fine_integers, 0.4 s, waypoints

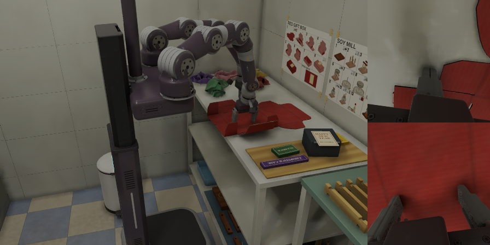R 451 45 17, 0 21 -98, 100 0 0, 94. L 554 282 12, -1 0 -100, 0 -100 0, 0. Base. Camera -213 -1230 768, 24 85 -47, 96 -29 -3
45100,4497,1733,-21143,-21110,-2211,9376,55359,28239,1209,-31391,22,134,0,0,0,0

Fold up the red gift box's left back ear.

45030,4468,1096,-21152,-21090,-2216,9383,55397,27830,1168,-31418,40,92,500,34,40,-1
